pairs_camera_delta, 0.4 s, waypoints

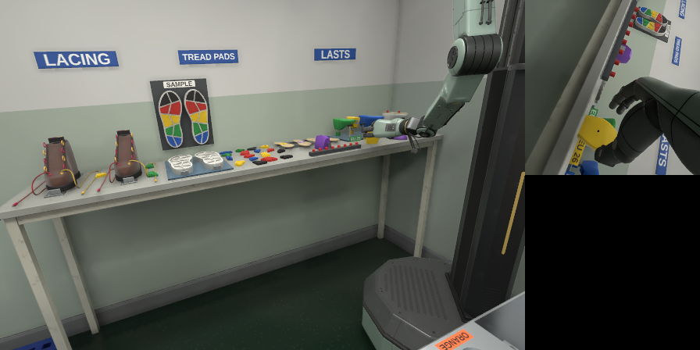R 549 -196 1254, 13 -6 99, -99 -10 12, 79, tips 19 7 149, 30 105 150, 8 105 150, -14 49 79. Base. Camera 1111, -7 -95 -31

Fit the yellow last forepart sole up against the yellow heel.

position x=+6 y=+5 z=+49 rotation rx=+0.4 ry=-1.0 rz=+0.5 grip=-1 thumb thumb_x=+0 thumb_y=+0 thumb_z=-1 index index_x=+0 index_y=+0 index_z=+0 middle middle_x=+0 middle_y=+1 middle_z=+0 ring ring_x=+0 ring_y=+0 ring_z=+0 | base forward=+0 left=+0 turn_left=+0.0
